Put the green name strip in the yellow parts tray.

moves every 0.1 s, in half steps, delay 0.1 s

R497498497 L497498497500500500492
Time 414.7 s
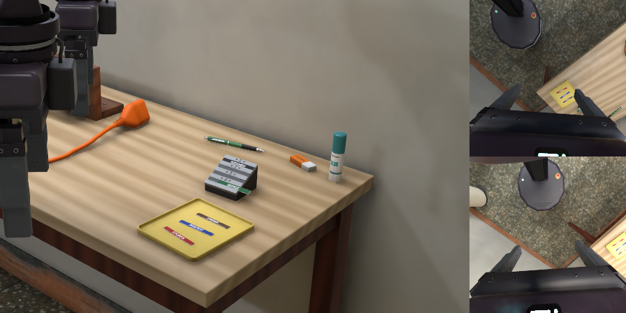C524 R458573388500600500486500599110e453482313 L454578468500600500487500599110e380491478

L509508508502502499500
L527522527504508499475
L544534544509512498500
L557544557513518497473
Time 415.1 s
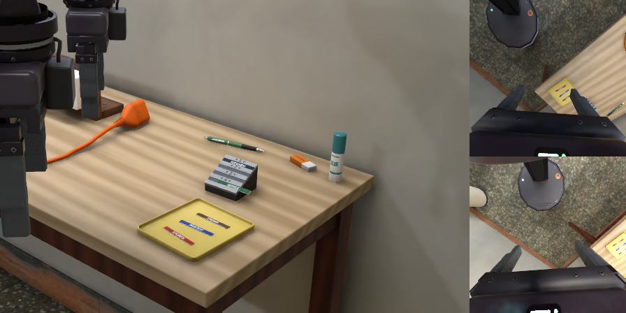C524 R457573388500600500486500599110e453482313 L458582472500600502491498600086e384491479

R499500498 L563550565515522496500
L564550566515524496476e571518515
L563550565516526495500e566528518
L563552565518528493481
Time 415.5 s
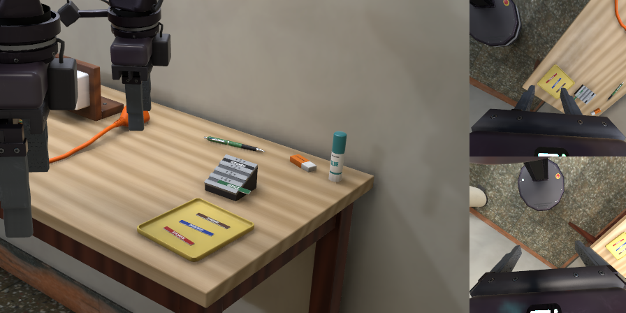C524 R458573388500600500486500599110e453482313 L472593487503599512507488599047e398493481

L563552565519528492500
L563552565521528494497
L564554564519528495500
L564556564518528493500
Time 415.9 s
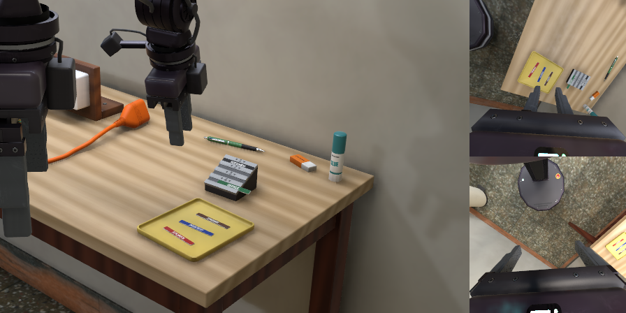C524 R458573388500600500486500599110e453482313 L486605502510597524527474593030e412498482

L562556563516526495500
L559558560516524495500e556554506
L557560557515522493500e552560507
L552564555513520494500
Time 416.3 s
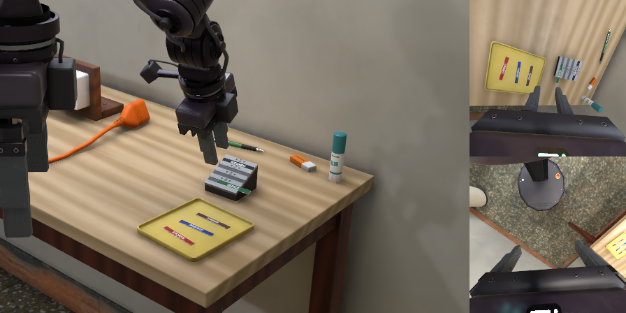C524 R458573388500600500486500599110e453482313 L501621518519592533544462581030e428510483

L541556544510514497500
L527546530506508498500
L514528514
L504510502
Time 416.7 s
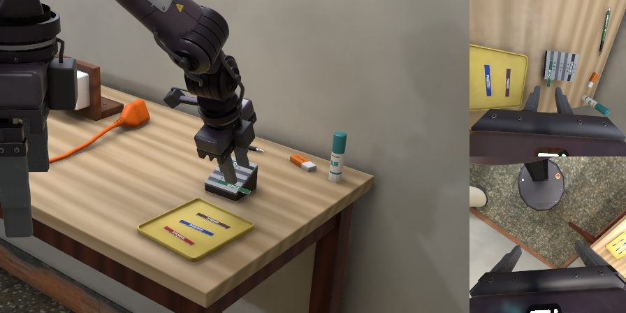C524 R458573388500600500486500599110e453482313 L507632525522591536550458576030e436518482

hold
hold
L499496498
hold
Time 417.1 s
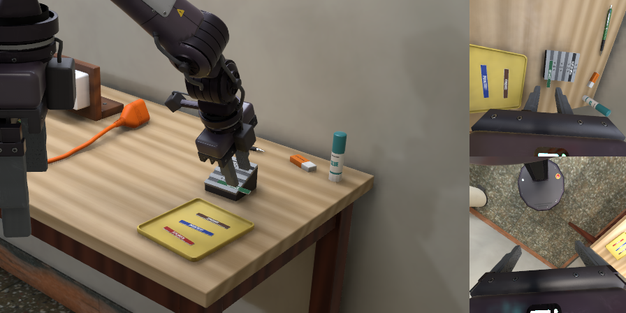C524 R458573388500600500486500599110e453482313 L508632525523590536549457576030e437519482

hold
L497494497
hold
hold
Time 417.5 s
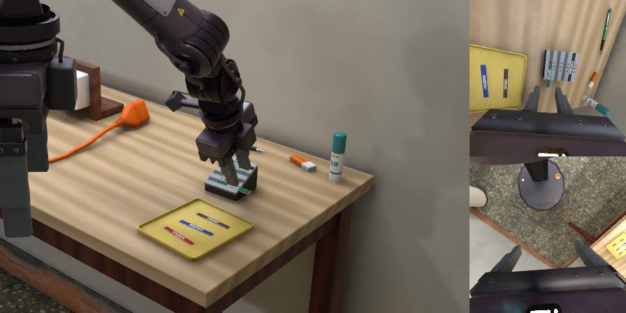C524 R458573388500600500486500599110e453482313 L508632525523591536549457576030e436519482

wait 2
R499500498
R499504498
R497510497e503512503 Le500508500
R497516497e500518503 L497496497e497510500
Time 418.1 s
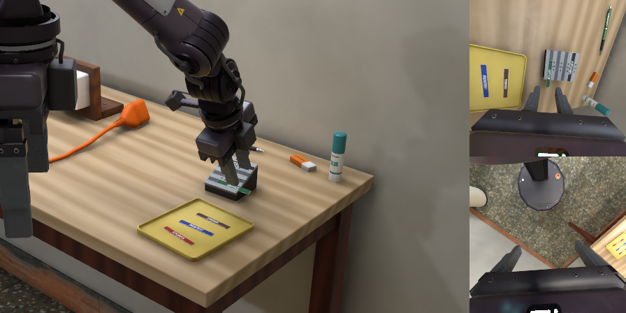C524 R458574388500600500486500599110e453482313 L508632525523591536549458576030e436519482

R497518497e500522503 Le496512498
R497522497e500526503 L497494500e496514498
R497528497e500530503 Le495516497
R499530498e501534504 Le495518497
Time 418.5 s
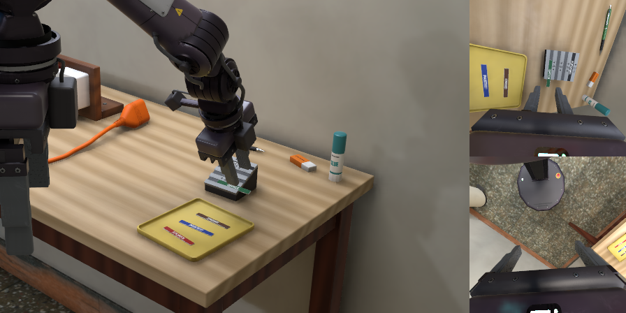C524 R458578388500600500486500599110e453487313 L508632525523590536549457576030e435521482

R499532498e503536503 Le493520498
R497536497e503538503 Le492522496
R497540497e503540503 Le493522495
R497542497e501542504 Le493522495
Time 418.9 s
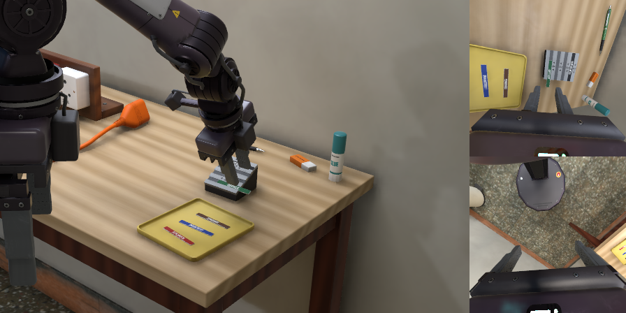C524 R458587388500600500486500599110e454497313 L508632525523591536549457576030e431526482

R497542497e501542504 Le493524495
R499542498e503542503 Le493524495
R499540498e503542503 Le495524494
R497540497e503542503 Le495524494
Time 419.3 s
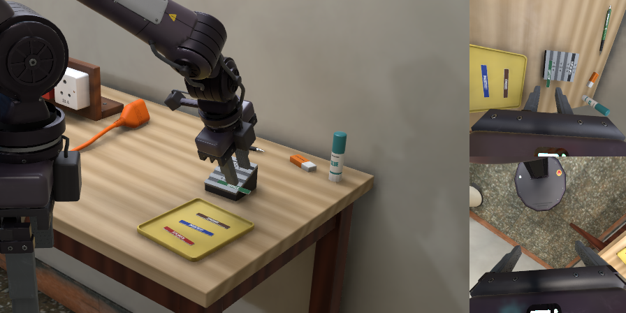C524 R458596388500600500486500599110e454503313 L508632525523590536549457576030e429529481

R497540497e503542503 Le495526494
R497538497e500540503 Le497526493
R499534498e498540501 Le497526493
R499530498e498538501 Le497526493
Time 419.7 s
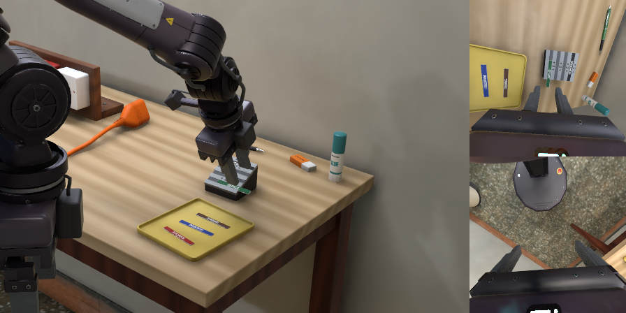C524 R458606388500600500486500599110e454515313 L508631525523591536549457576030e426535480

R499526498e498532501 Le499522493
R497522497e500524503 L499498498e501518494
R497518497e501520504 Le502516496
R499516498e503516503
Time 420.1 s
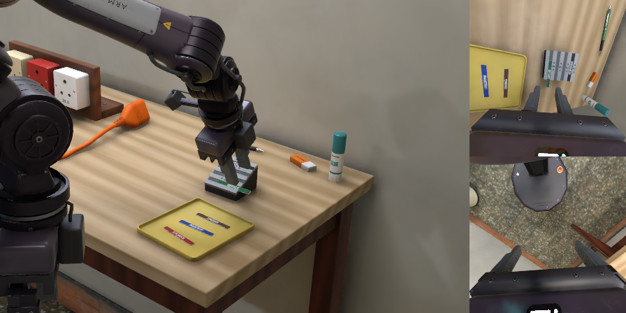C524 R458611388500600500486500599110e453520313 L508632525523591536549457576030e425539479

R499510498e503512503
hold
hold
L504516502500502500500e512520508
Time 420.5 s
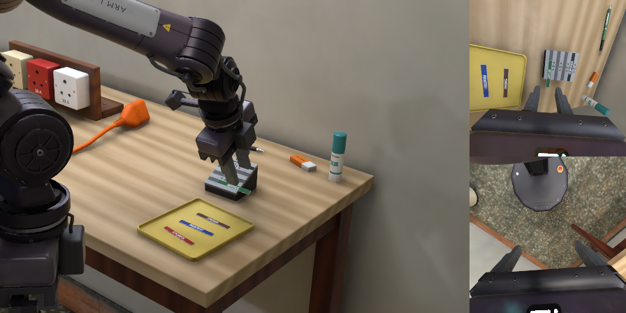C524 R458613388500600500486500599110e453522313 L508631525523591536549458576030e424539478

L511532507e518536516
R499502498 L511540514e523536512
L511536514499502498500e522528505
L508526507
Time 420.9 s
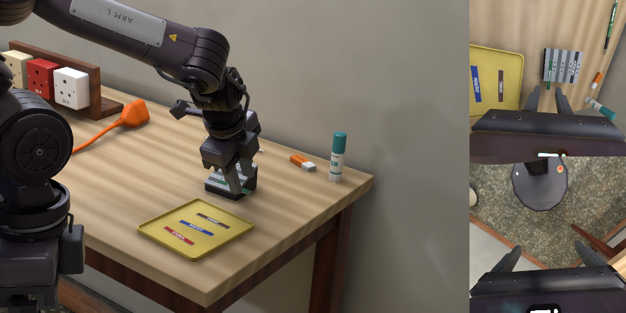C524 R458613388500600500486500599110e453522313 L510637527523591535550458576030e427545481

L503516503
hold
hold
L499498498500500500470
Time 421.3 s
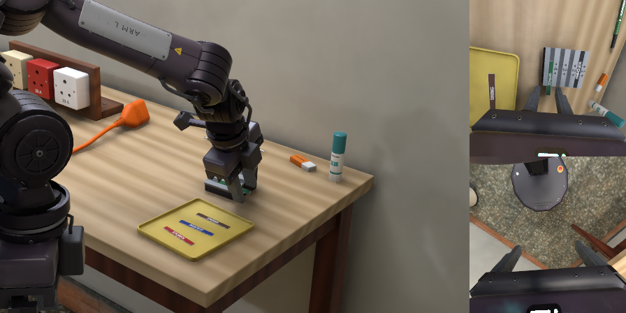C524 R458613388500600500486500599110e453522313 L511642529524591535551458575030e429547481

hold
hold
hold
hold
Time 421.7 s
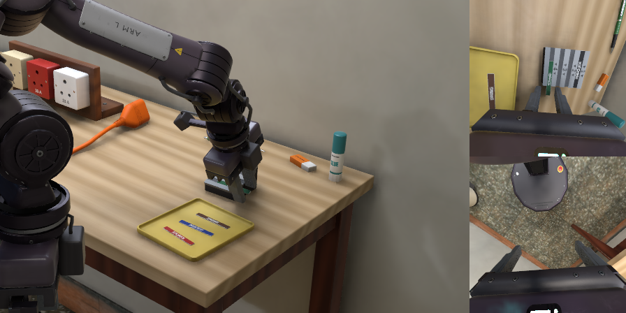C524 R458613388500600500486500599110e453522313 L511642529524591534551458575020e429547481

hold
hold
hold
hold
L511498488
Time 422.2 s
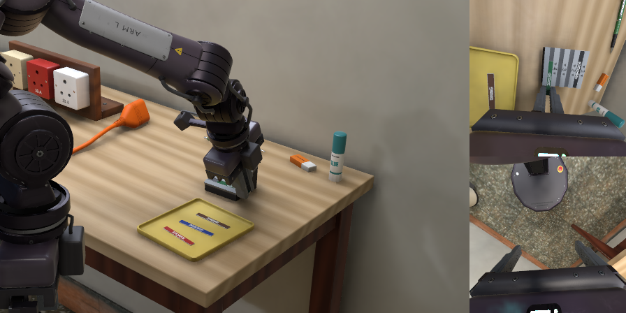C524 R458613388500600500486500599110e453522313 L511642529524591535551458575008e429547481

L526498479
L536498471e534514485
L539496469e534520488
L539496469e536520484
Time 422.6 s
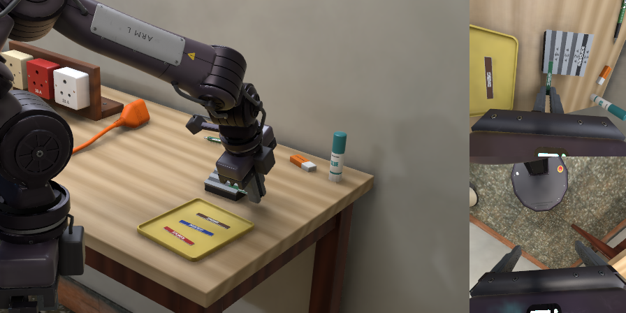C524 R458613388500600500486500599110e453522313 L519642524524591534551458575008e435549478

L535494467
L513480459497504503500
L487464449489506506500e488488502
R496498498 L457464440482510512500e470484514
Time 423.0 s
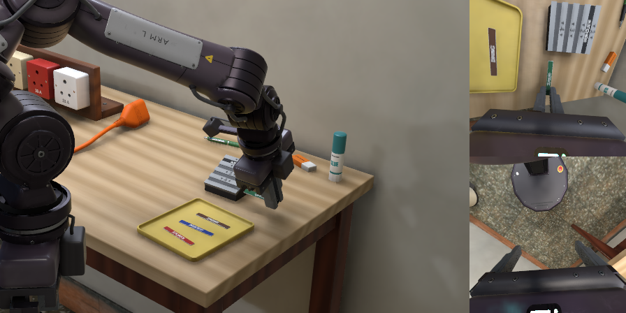C524 R458613388500600500486500599110e453522313 L522638515522592531554462575009e436548476

L434474435475514517500
L426484431471516518500
L425494432470514520500
L426502434472514520500
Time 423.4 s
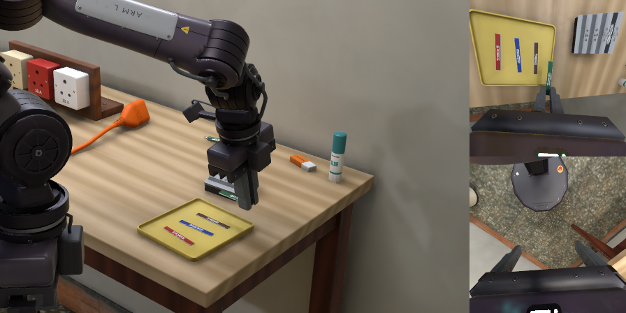C524 R457613388500600500486500599110e453522313 L508635501513599510565484574008e427544480

L430508439477512516500
L445516454486508511500
L463520471492504506500
L480514485495502504500
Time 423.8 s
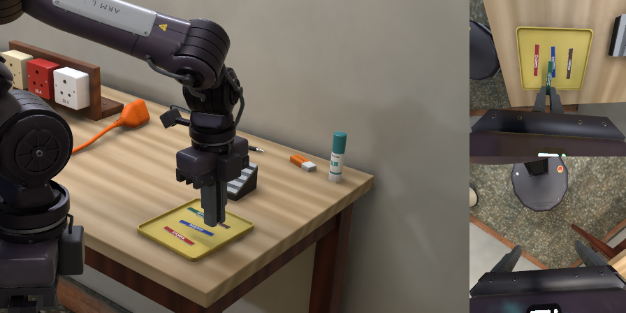C524 R458613388500600500486500599110e453522313 L497638491504600497571499571008e421544483

hold
L497498497
hold
hold
hold
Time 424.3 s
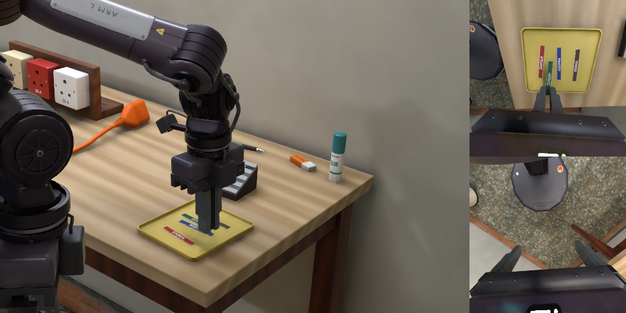C524 R458613388500600500486500599110e453522313 L496639490504600496571500571008e421545484

hold
L497500497
hold
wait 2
L497508500
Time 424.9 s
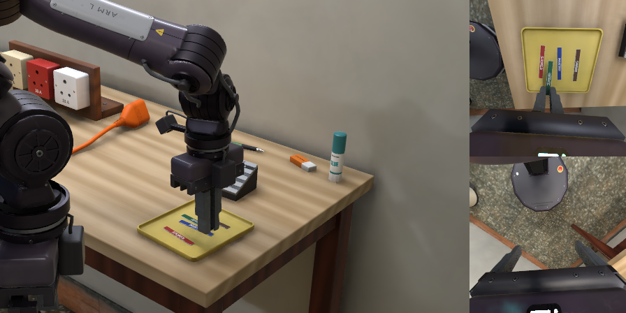C524 R458613388500600500486500599110e453522313 L496639490504600496571500571008e421545484

L497520500
L497524500
L499520498
L499514498
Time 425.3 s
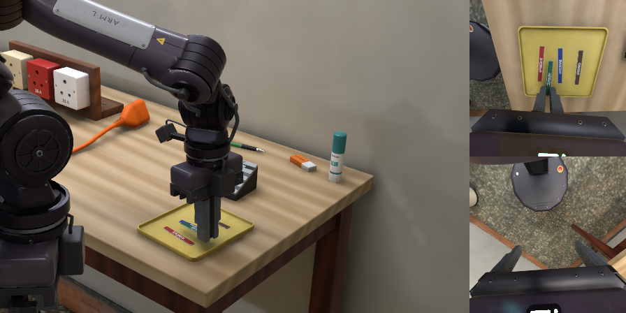C524 R458613388500600500486500599110e453522313 L496644490504600496571500571008e422547485

L499510498
L499504498
hold
hold
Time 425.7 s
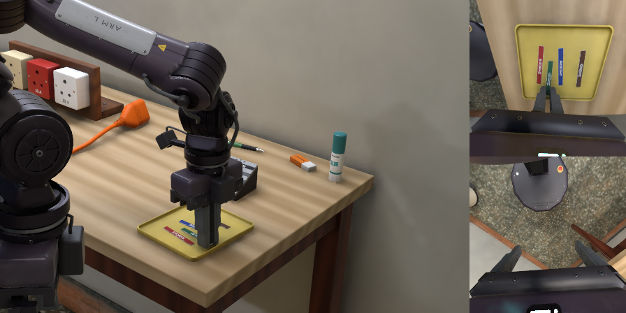C524 R458613388500600500486500599110e453522313 L496645490504600496571500571008e422547485

L499498498500500500515
L499498498500500500506
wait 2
L497488497
L497474497
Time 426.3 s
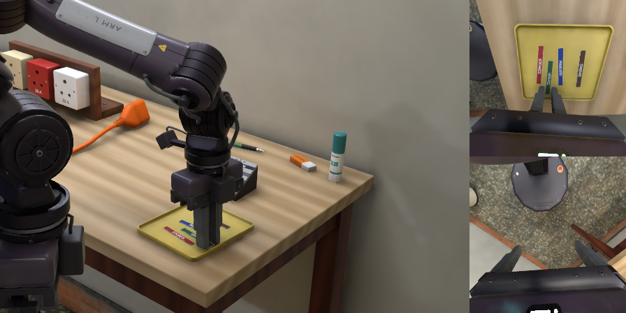C524 R458613388500600500486500599110e453522313 L496646490504600496571500571014e422548485

L499456498502500499513
L497438497
L497422497500500500536
L497414497
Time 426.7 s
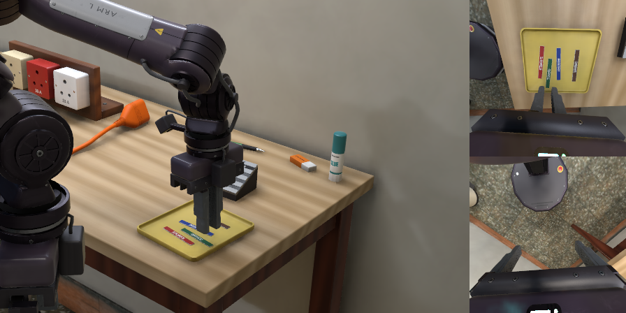C524 R458613388500600500486500599110e453522313 L496637490504600497571499571014e420544484

L499420498500500500540
L499434498500500500540
L496458498500500500540
L497482500500500500535
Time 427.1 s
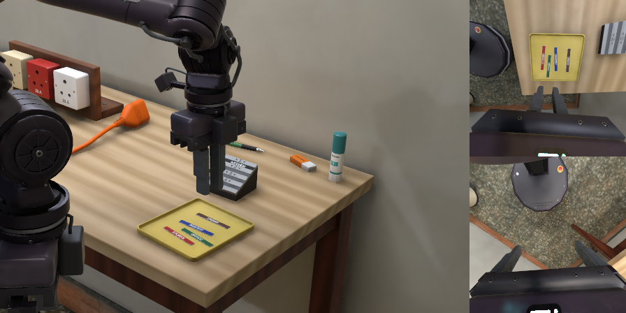C524 R458613388500600500486500599110e453522313 L496620490504600496571499571025e418537480

L499494498
hold
hold
hold
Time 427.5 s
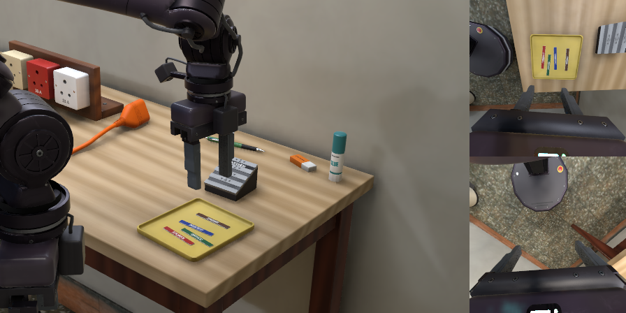C524 R458613388500600500486500599110e453522313 L496618490504600496571500571060e418536479

hold
hold
hold
hold
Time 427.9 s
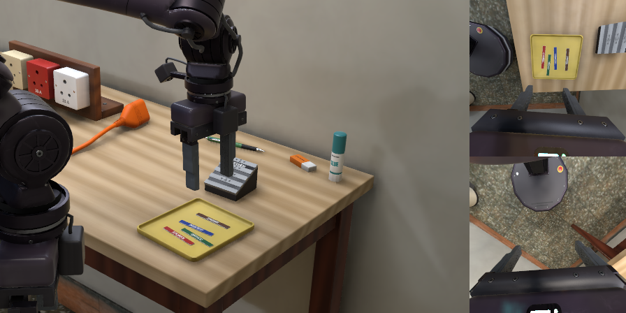C524 R458613388500600500486500599110e453522313 L496618490504600496571500571060e418536479

hold
hold
hold
hold
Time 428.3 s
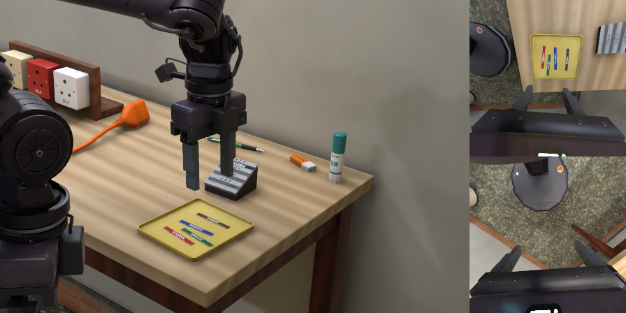C524 R458613388500600500486500599110e453522313 L496618490504600496571500571060e418536479

done
